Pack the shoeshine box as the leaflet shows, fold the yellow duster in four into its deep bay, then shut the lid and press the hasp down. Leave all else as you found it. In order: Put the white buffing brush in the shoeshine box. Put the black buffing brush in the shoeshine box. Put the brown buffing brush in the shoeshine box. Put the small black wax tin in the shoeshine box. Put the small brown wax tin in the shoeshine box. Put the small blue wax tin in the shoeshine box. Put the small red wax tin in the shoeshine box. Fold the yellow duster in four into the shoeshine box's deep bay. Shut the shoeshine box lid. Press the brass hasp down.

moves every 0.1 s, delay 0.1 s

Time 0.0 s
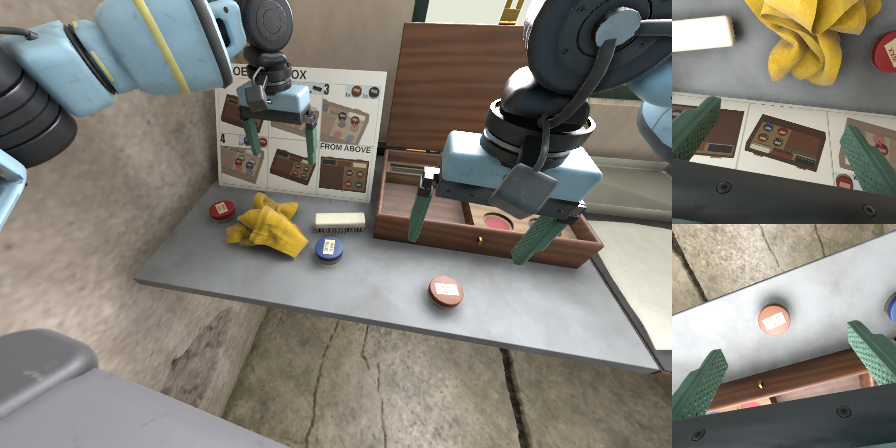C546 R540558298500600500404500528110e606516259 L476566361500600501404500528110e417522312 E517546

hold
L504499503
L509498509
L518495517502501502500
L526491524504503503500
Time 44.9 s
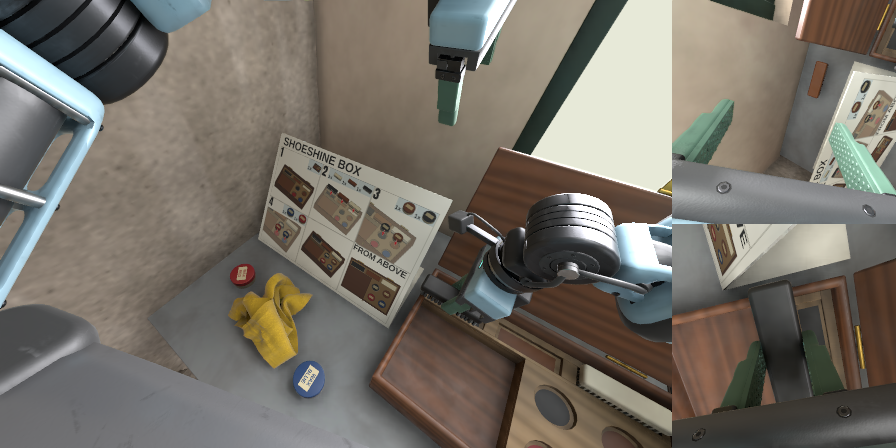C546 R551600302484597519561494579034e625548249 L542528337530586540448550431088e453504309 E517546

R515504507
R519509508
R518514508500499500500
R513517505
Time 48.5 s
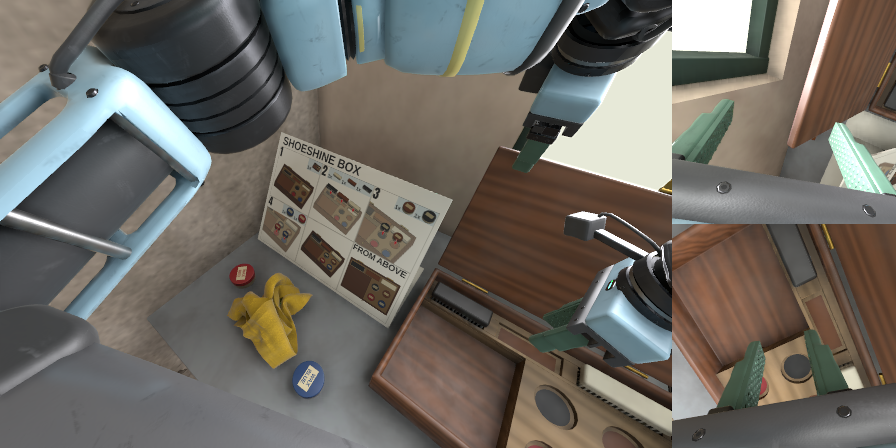C546 R574584280488598513578502562038e638540222 L571541331530587540448550431088e479510301 E517546

R540488462496509500500
R542492464496509499500
R544494466497509499500
R547498469497509498500
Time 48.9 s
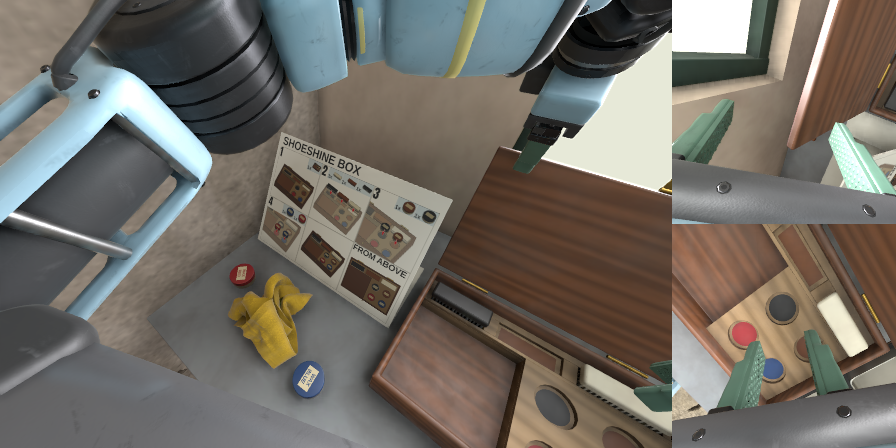C546 R591578264489599509586505550038e641539198 L571541331530586540448550431088e479510301 E517546

R549503472497509498500
R551507477498509498500
R551511481498509497500
R551516485498509497500e492503475
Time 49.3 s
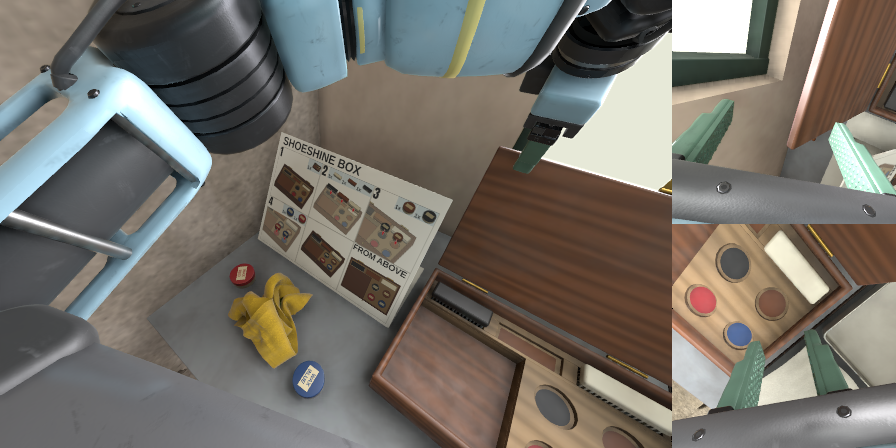C546 R612579252492599507593504538038e638540175 L571541331530586540448550431088e479510301 E517546

R551520490499509497500e494504483
R550524496500509497500e497503492
R547528501500508497500
R544530506499506497500
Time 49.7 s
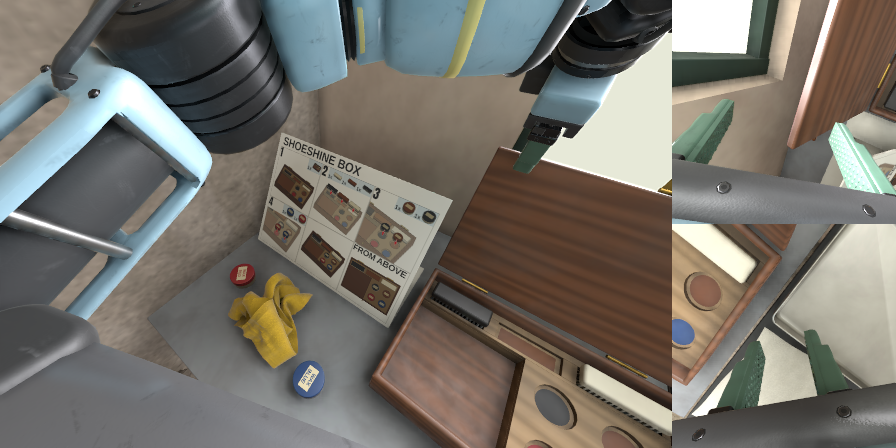C546 R635588247497600506597502524038e635541167 L571541331530586540448550431088e479510301 E517546

R540530508499505497500
R531524508500504498500
R520516507
R509508504500501499500
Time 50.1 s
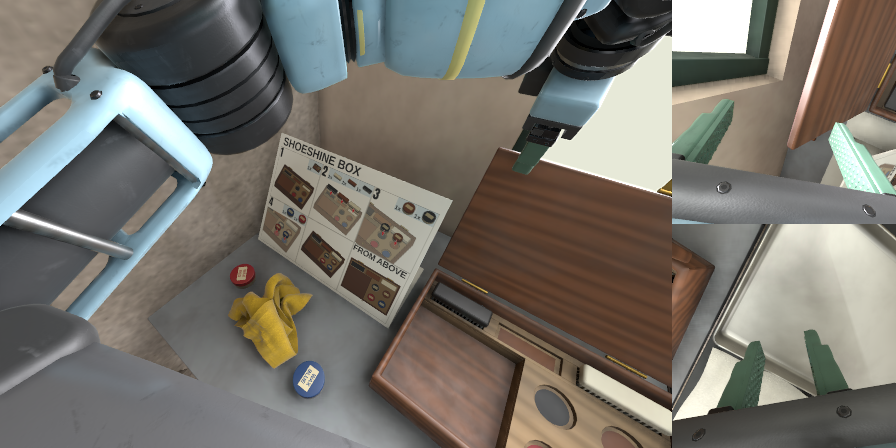C546 R651599249500600505599499516038e636542171 L571542331530586540448550431088e479511301 E517546

R502503502
hold
hold
R500500500 L500508500
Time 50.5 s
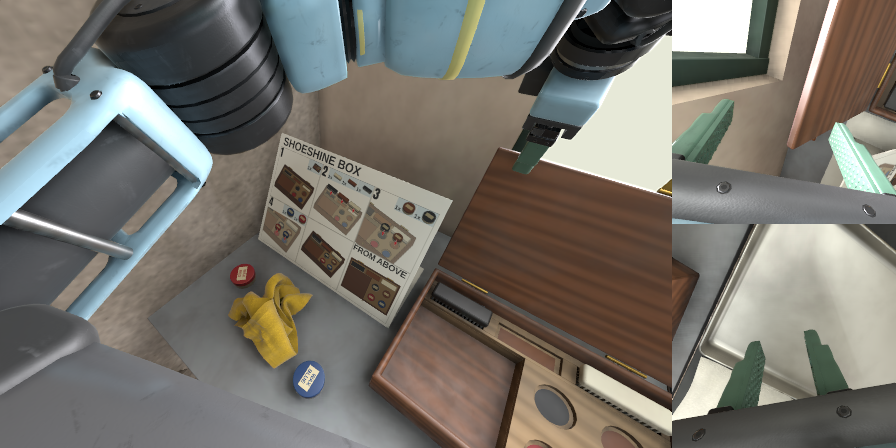C546 R654603251501600505599499515038e637542173 L571542331530586540448550431088e479511301 E517546

L501516500500500500497
L501523501
L501524501500500500473
L500522500
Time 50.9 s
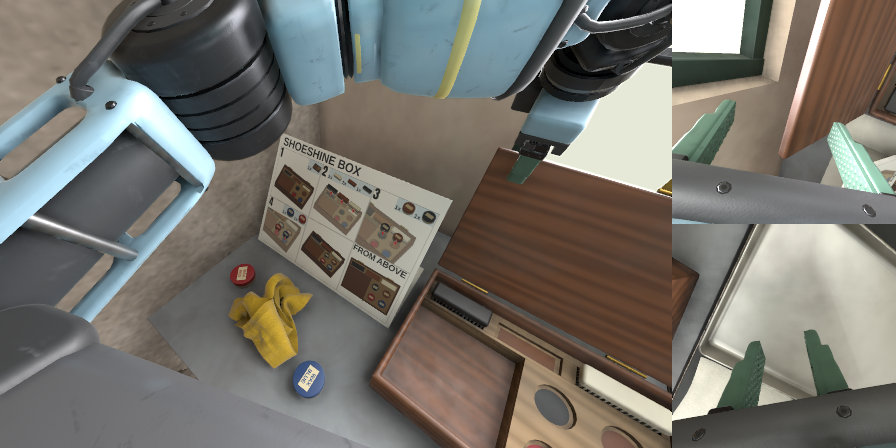C546 R654603251501600505599498515038e637542173 L571548331530586540448550431085e478513303 E517546

L499517499
L494506493
L489496485
L485492480501500499500
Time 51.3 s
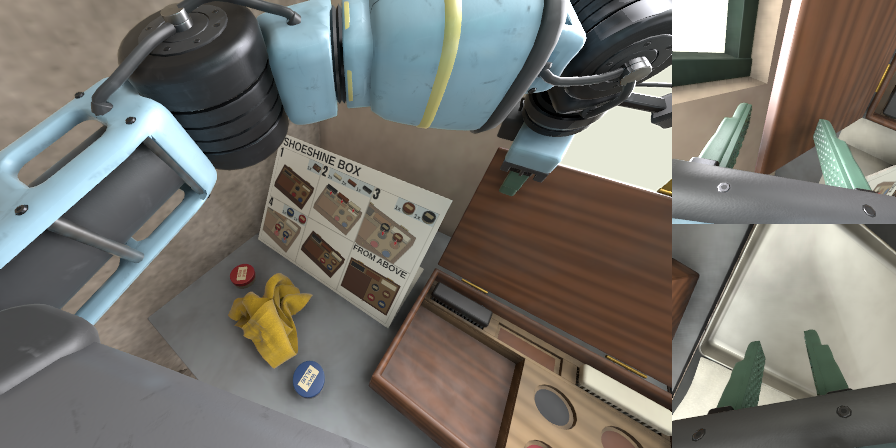C546 R654603251501600505599499515038e637542173 L570555330530586540448550431058e476516305 E517546

L483493476
L481496473e481487503
L479499471500501499500
L477504468501500499500
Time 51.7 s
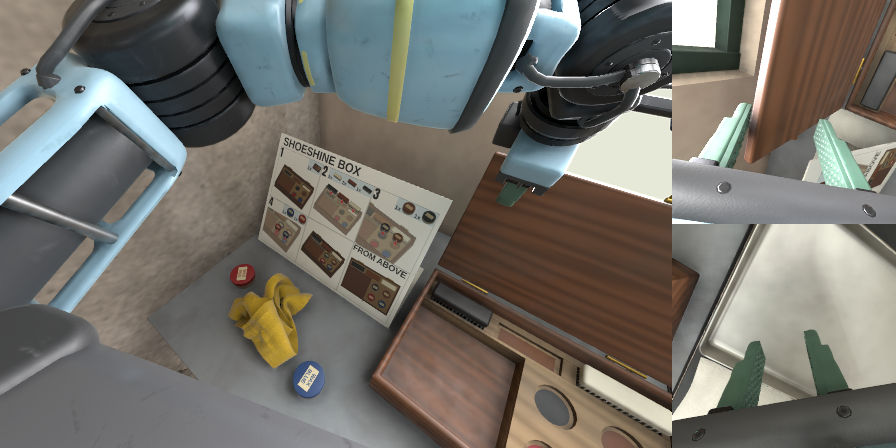C546 R654602251501600505599499515038e637542173 L562552320531585542449552432058e469511307 E517546

L476509465
L475513465500500500500
L476514466
L477519468501500499500
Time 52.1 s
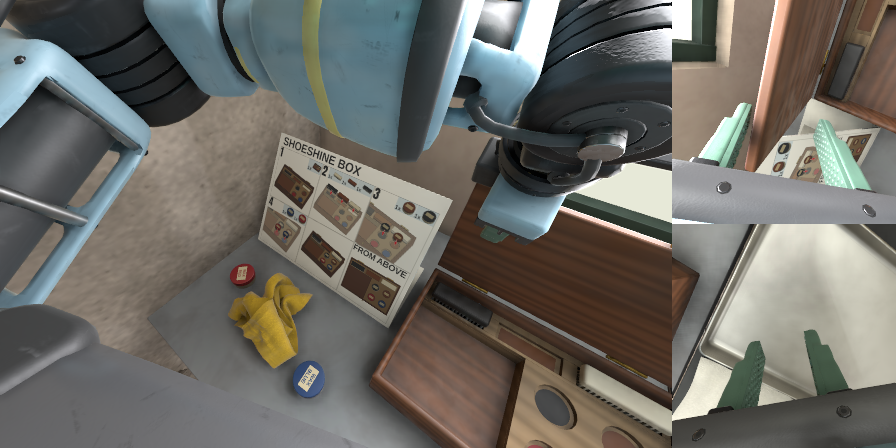C546 R654602251501600505599499515038e637542173 L551555306532584543449554433058e461508309 E517546

L478524470
L480527473
R499500502500500500523 L482530474500500500500
R495498508501499500500 L484533476501500500500e507506501
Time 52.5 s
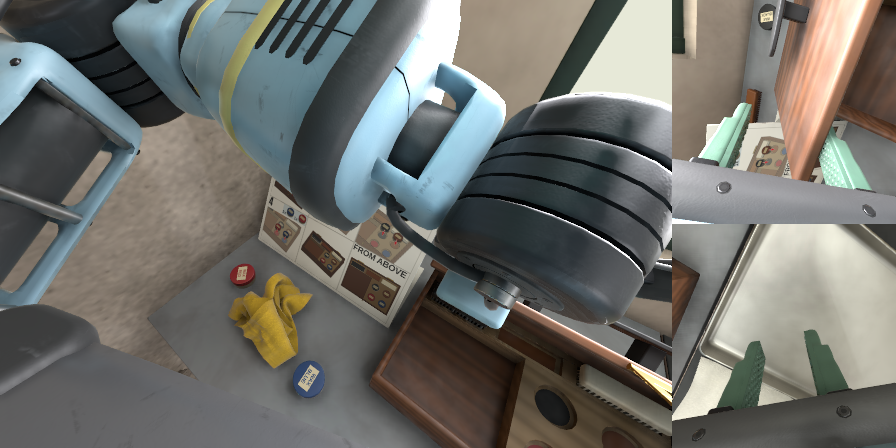C546 R654602251501600505599499515038e637542173 L542564294534583544450556434058e459509310 E517546

R489496516501498500500 L486536478501500499500
R482494527502496501500 L488537481
R475492537503494501500 L491536485
R470491542503492501500 L494529489500500500500
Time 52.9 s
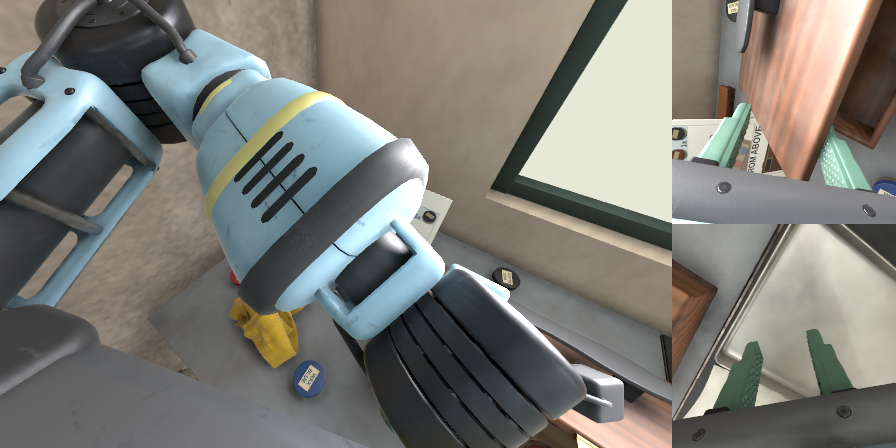C546 R651601256501600506599498517042e638542178 L535579284535582546451557435058e463514311 E517546

R468492543503491501500 L497521494
R467494542504490501500 L500511497
R465495542505490502500
R463495541505490502500e501499537
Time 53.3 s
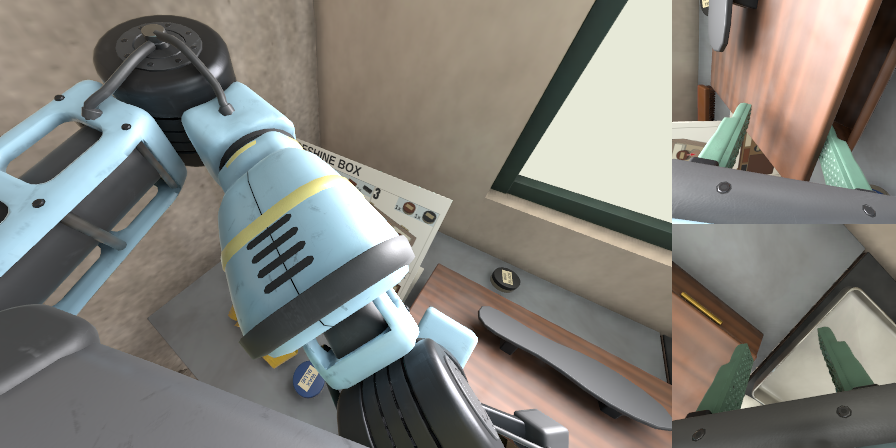C546 R635597276498599511595499531061e641543192 L531590279535582546450558435058e467520311 E517546

R463497540504490502500e499498539
R463498540505491501500e497499539
R462499539505491501500e495501539
R461499539505491502500e493501540
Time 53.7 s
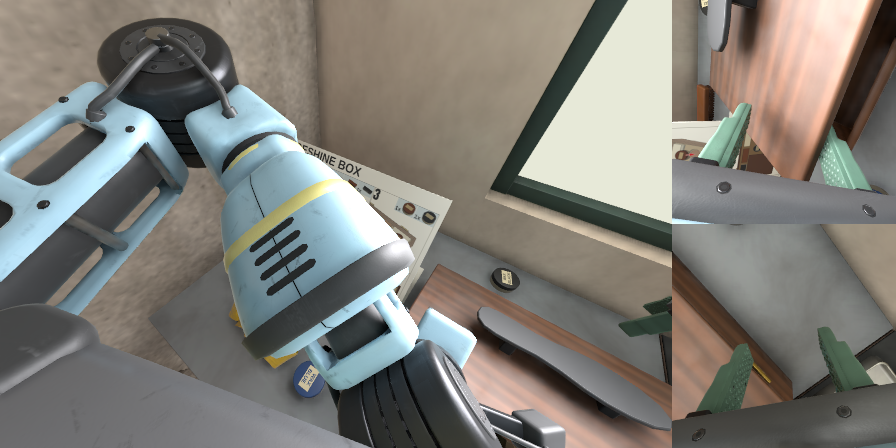C546 R621596292494598517590499544061e641543209 L531591280535582546450558435058e467520311 E517546

R461500539505491502500
R461501539505491502500
R461501538506491501500
R461502538506492501500
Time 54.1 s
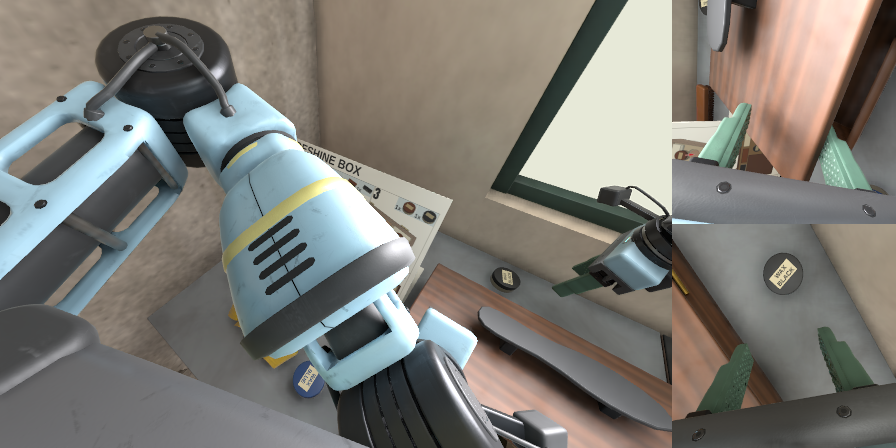C546 R601595311488597523582497557061e637543227 L531590279535582546450558435058e467520311 E517546

R460502538506492502500
R461504537506492501500e480504536
R461505537506492501500e478502535
R460505537506491501500
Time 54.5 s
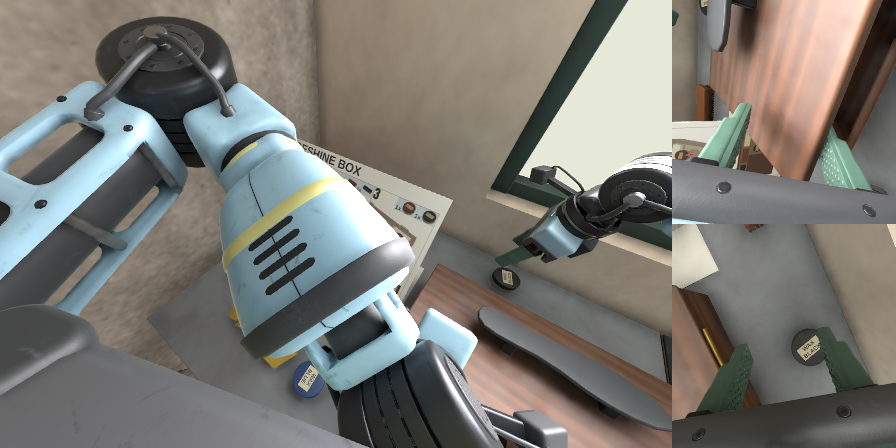C546 R584596328483594529575493566061e629546243 L531591279535582546450558435058e467520311 E517546

R460506537507491501500
R462508537507491501500
R462511537507491502500
R465516535507491502500
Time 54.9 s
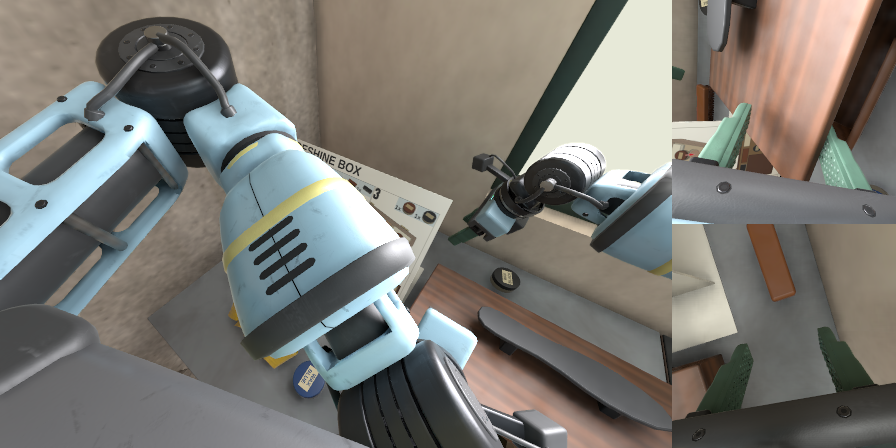C546 R566599344477591535565487575061e617549258 L531591279535582546450558435058e467520311 E517546

R470520531507492501500
R480521521505494500500
R490518511
R498511504
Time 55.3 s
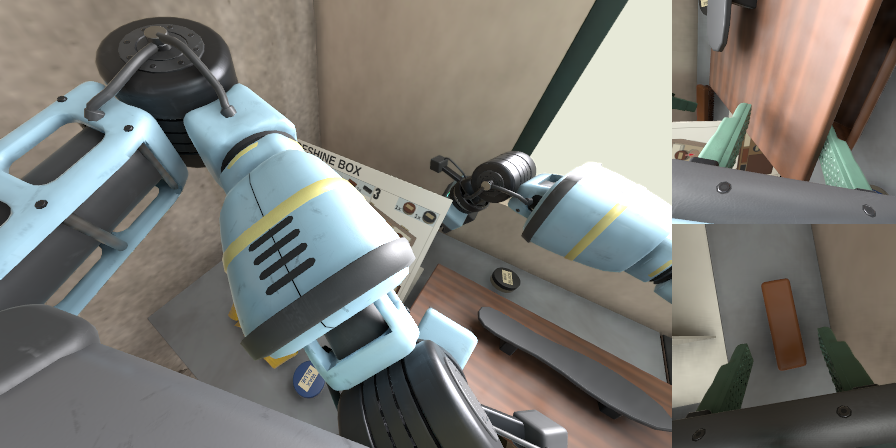C546 R553607357471587540556482581061e605555267 L531591279535582546450558435058e467520311 E517546

R500504501501500500500
hold
R501500499
hold
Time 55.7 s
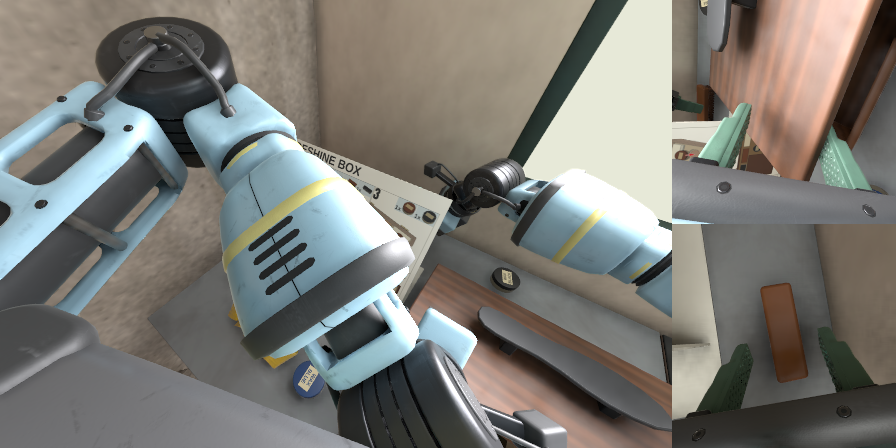C546 R552609359471587541555481581061e603556268 L531591279535582546450558435058e467520311 E517546

R501502500
R499507503500500501500
R497513505
R496517506
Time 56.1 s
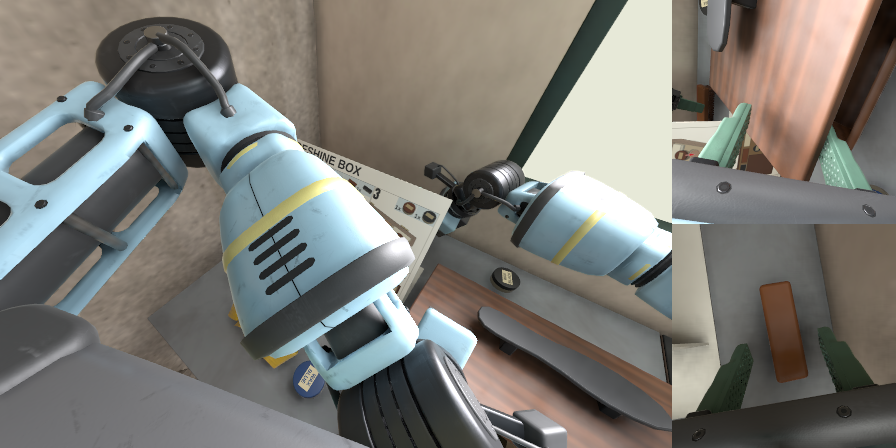C546 R552611359471587541555481581061e603557268 L531591279535582546450558435058e467520311 E517546

R497520506500501500500
R497518506
R497513505
R498507502
